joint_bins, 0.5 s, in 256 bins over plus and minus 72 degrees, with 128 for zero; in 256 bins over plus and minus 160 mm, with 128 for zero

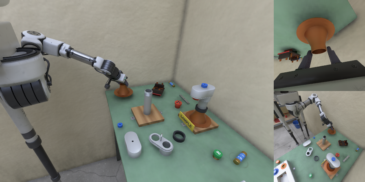R joints -98 103 105 129 -45 -62 91, 650 317 100, 51 43 -75, -65 76 1, 50. Torso joints 687. Base. Camera 398 -452 519, 36 78 -51, 91 -41 2

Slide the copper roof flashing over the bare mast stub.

136 136 101 135 103 107 126 94 128 128 128 128
